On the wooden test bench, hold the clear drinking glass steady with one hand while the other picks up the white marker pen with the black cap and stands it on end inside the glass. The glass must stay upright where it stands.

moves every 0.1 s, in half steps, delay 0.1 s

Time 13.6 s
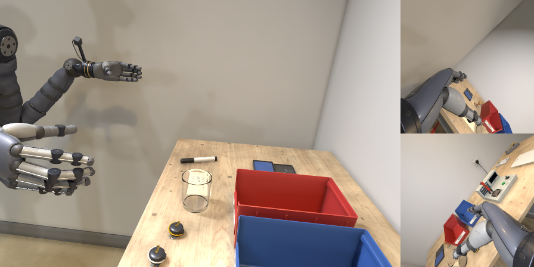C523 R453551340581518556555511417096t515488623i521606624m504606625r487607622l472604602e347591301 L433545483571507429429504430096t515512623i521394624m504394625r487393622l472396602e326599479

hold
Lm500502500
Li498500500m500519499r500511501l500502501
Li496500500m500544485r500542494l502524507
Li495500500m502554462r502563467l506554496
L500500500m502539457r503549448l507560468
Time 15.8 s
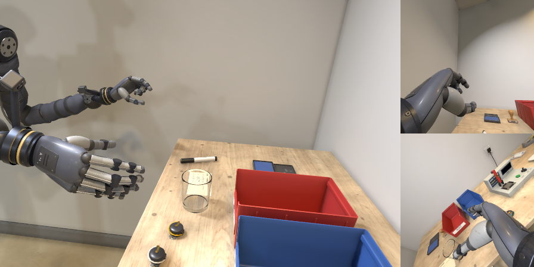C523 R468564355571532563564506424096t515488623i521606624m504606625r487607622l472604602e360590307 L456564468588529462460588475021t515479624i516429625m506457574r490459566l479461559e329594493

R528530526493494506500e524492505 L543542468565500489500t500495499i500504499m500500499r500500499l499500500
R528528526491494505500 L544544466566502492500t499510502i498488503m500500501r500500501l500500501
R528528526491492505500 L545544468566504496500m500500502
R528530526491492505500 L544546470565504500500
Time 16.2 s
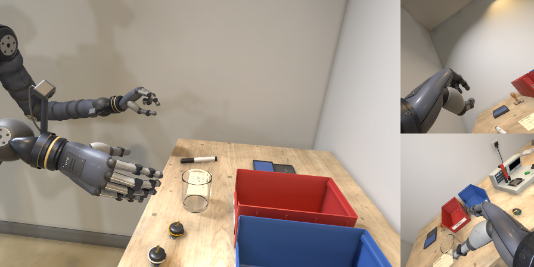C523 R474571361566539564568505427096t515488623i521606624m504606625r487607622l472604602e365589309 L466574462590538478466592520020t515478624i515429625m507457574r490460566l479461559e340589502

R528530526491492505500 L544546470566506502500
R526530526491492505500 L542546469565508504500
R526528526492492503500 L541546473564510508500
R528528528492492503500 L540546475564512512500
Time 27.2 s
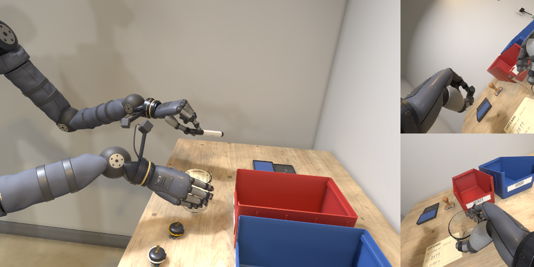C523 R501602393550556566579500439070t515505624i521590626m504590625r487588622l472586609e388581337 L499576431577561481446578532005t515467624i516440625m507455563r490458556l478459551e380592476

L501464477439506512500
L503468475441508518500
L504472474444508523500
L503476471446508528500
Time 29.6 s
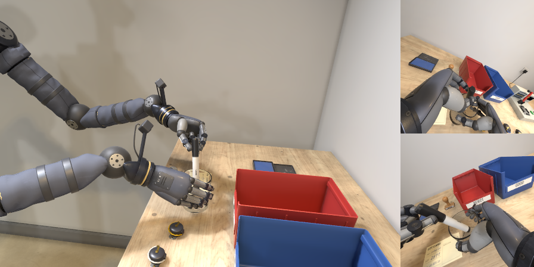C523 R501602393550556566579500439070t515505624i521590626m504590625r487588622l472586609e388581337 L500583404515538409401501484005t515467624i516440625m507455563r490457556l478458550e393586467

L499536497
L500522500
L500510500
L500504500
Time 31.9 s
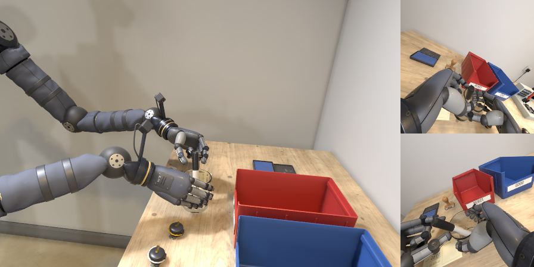C523 R501602393550556566579500439072t515503624i521591625m504591625r487588622l472587609e388581337 L499589404516537409401502483028t515483624i515423626m506457573r490459561l479461557e392587466

Rt500497500i500503500m500503500r500504500 L499498502t500519500i500481500m500500501r500500502l500500502
Rt500497500i500504500m500504500r500505500l500503499 L499498504m500500501r500500502l500500502
Rt500489500i500507501m500511500r500511500l500510496 L500496506r500500502l500500501
Rt500487499i500512499m500513500r500512500l500515493 L497494518r500500502
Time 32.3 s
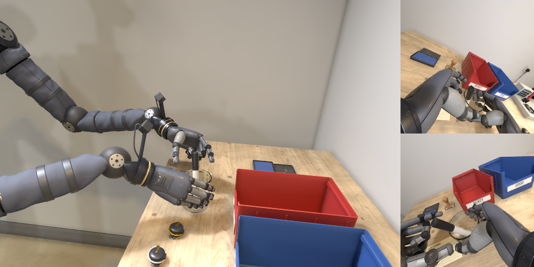C523 R501602393550556566579500439084t515497624i521597626m504597625r487595622l472592608e388581337 L499589405516537409401502483057t515502624i515404626m506457574r490459564l479461560e392587467

R498498499l500511495 L494486532503502499500r500500502
R490488487r500506500l500506497 L489474554
R478476474 L486458572500500500500
R466458454 L485448582
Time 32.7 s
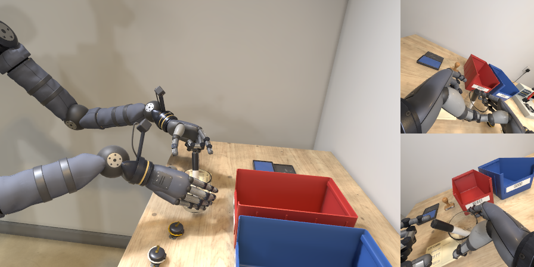C523 R499600390550556566579500439096t515488623i521605624m504606625r487606622l472604603e386582333 L498584415516538409401502484057t515502624i515404626m506457574r490459566l478461560e390586474

R458440444 L483442580
R455432439e478498427 L487448566
R456430442e482492431 L491460550
R464438451e486490443 L495476528
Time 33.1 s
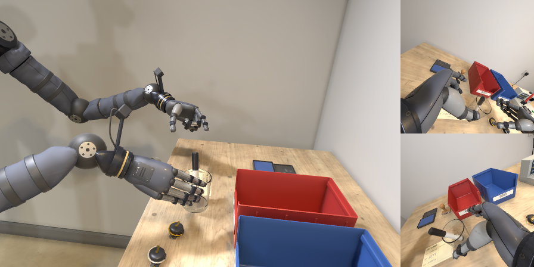C523 R490586378551556566579500439096t515488623i521605624m504606625r487607622l472604603e381582319 L495573430516538409401502483057t515502624i515404626m506457574r490459566l479461560e389583484

R474450464e491490458
R484470481
R494488493
hold
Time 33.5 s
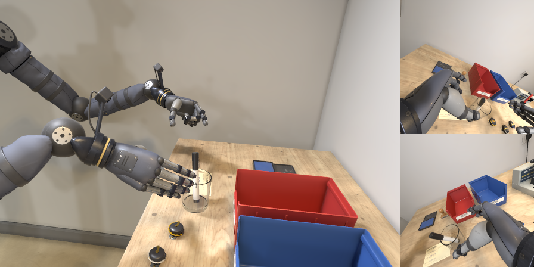C523 R486579373550556566579500439096t515488623i521605624m504606625r487607622l472604603e380581313 L494572431516538409401502484057t515502624i515404626m506457574r490459566l479461560e388583485

hold
hold
hold
hold
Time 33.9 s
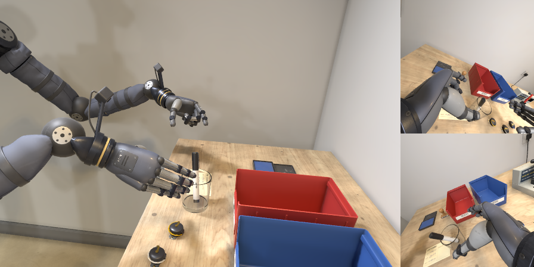C523 R486579373550556566579500439096t515488623i521605624m504606625r487607622l472604603e380581313 L495572431516538409401502484057t515502624i515404626m506457574r490459566l479461560e388583485

hold
hold
hold
hold
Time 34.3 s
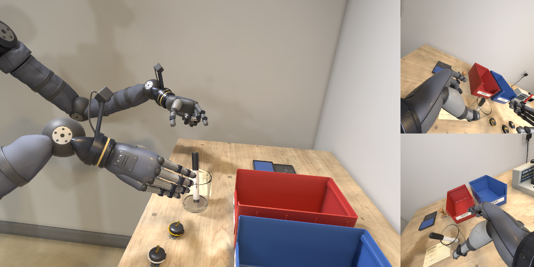C523 R486579373550556566579500439096t515488623i521605624m504606625r487607622l472604603e380581313 L495572431516538409401502484057t515502624i515404626m506457574r490459566l479461560e388583485

done
